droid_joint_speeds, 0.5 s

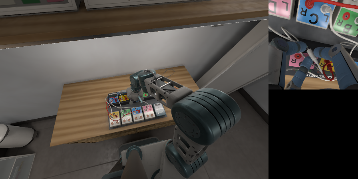R joints -59 -48 17 112 -8 46 -38, -1 498 84, -12 7 -99, -87 48 14, 126, tips 0 -33 158, 14 0 158, 0 112 147, -15 0 158. Torso joints 521. Base. Head 78 60. Camera -46 229 696, 10 49 -87, 98 -21 0

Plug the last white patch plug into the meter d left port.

[0.00, 0.00, 0.00, 0.00, 0.00, 0.00, 0.00, 0.25, 0.000, 0.000, 0.000, -0.025, 0.000, -0.011, 0.000, -0.002, 0.002, 0.022, 0.000, -0.008, 0.000, 0.000, 0.000, 0.000, 0.00, 0.00]
